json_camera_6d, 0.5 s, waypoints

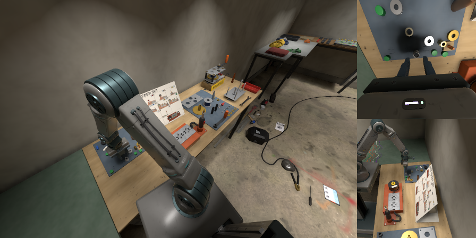R -336 223 735, 0 68 73, 73 -50 47, 35. Base. Camera 765, 0 -68 -73
{"arm": {"position": [-0.336, 0.223, 0.735], "rotation": [-0.685, -0.532, 0.497, 0.728, -0.503, 0.465], "gripper": 0.035}, "base": [0.000, 0.000, 0.000]}

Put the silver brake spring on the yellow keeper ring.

{"arm": {"position": [-0.336, 0.257, 0.772], "rotation": [-0.685, -0.533, 0.497, 0.728, -0.503, 0.466], "gripper": 0.035}, "base": [0.000, 0.000, 0.000]}
